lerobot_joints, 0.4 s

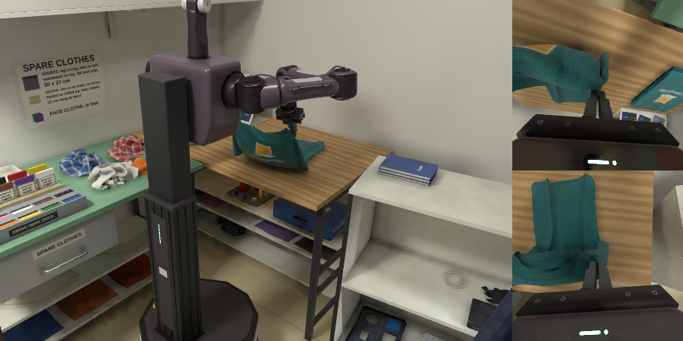R joints 97 43 -99 122 -73 -24 156, 485 -115 1029, 46 8 -88, 17 -98 0, 4. L joints -1 10 -16 136 -11 -108 38, 436 163 1029, 46 8 -88, -17 99 0, 4. Torso joints 789. Base. Camera -953 -1072 1661, 70 57 -43, 63 -77 2
{"right_j1.pos": 97.5, "right_j2.pos": 43.5, "right_j3.pos": -98.7, "right_j4.pos": 122.0, "right_j5.pos": -73.3, "right_j6.pos": -23.5, "right_j7.pos": 156.1, "right_grip.pos": 4, "left_j1.pos": -1.2, "left_j2.pos": 10.2, "left_j3.pos": -15.6, "left_j4.pos": 136.4, "left_j5.pos": -11.0, "left_j6.pos": -107.6, "left_j7.pos": 37.9, "left_grip.pos": 4, "t1.pos": 788.8, "forward.pos": 0.0, "left.pos": 0.0, "turn_left.pos": 0.0}

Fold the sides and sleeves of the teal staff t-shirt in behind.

{"right_j1.pos": 93.7, "right_j2.pos": 45.2, "right_j3.pos": -101.9, "right_j4.pos": 125.4, "right_j5.pos": -71.3, "right_j6.pos": -27.5, "right_j7.pos": 157.3, "right_grip.pos": 6, "left_j1.pos": -9.2, "left_j2.pos": 13.9, "left_j3.pos": -17.1, "left_j4.pos": 138.0, "left_j5.pos": -11.0, "left_j6.pos": -103.0, "left_j7.pos": 41.4, "left_grip.pos": 0, "t1.pos": 789.2, "forward.pos": 0.1, "left.pos": 0.0, "turn_left.pos": 0.0}
